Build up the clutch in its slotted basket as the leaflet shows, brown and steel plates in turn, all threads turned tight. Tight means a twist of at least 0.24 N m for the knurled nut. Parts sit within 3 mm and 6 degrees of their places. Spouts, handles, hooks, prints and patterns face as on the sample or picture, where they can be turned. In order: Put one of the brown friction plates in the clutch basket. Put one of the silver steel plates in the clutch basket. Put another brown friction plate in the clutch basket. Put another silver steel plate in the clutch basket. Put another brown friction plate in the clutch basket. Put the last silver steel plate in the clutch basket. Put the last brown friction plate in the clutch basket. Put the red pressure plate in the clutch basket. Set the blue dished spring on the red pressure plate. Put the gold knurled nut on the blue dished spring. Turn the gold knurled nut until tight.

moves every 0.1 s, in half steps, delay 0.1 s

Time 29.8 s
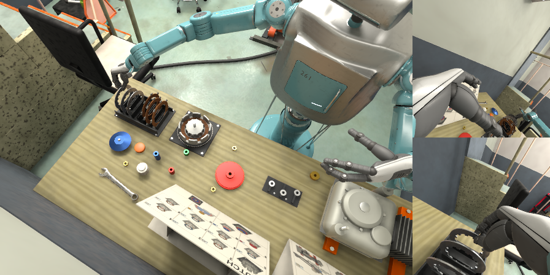C563 R402713420483594472412498547000t515541623i523552624m506552625e492669464 L576628310430526566570507571096t515512623i521394624m504394625e653685311

R501438502494500502500
R501422502488500505500
R503408503482500510500
R503400503475500514500
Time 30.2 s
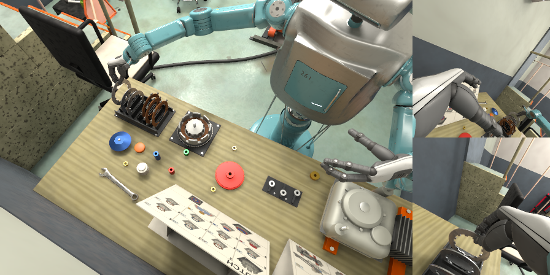C563 R402701420481593468412498547000t515541623i523552624m507552625e492665467 L576628310430526566570507571096t515512623i521394624m504394625e653685311

R510402502472500511500e508464549
R520410499473500505500
R532426491475502495500
R547446484477504483500
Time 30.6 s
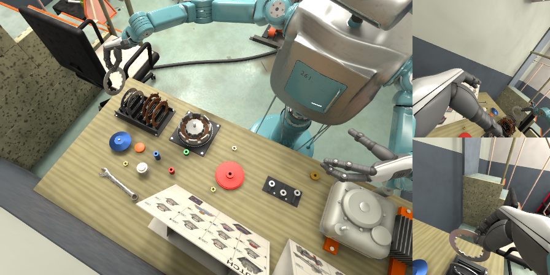C563 R403681419475584452412500547000t515541623i523552624m507552625e493658476 L576628310430526566570507571096t515512623i521394624m504394625e653685311

R558462479479506473500
R566470475481506469500
R569478476481504466500
R569490476483504465500
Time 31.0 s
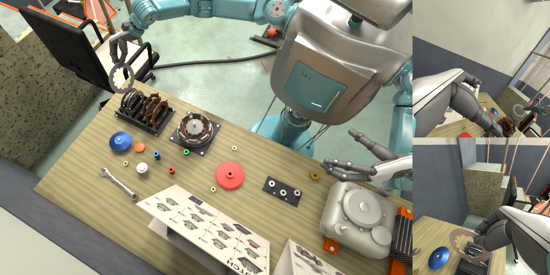C563 R415671415486579440416522549000t515541623i523552625m507552625e493655478 L576628310430526566570507571096t515512623i521394624m504394625e653685311

R569506476483504465500
R570520474483504465500
R569530476482504463500
R569538476482504463500
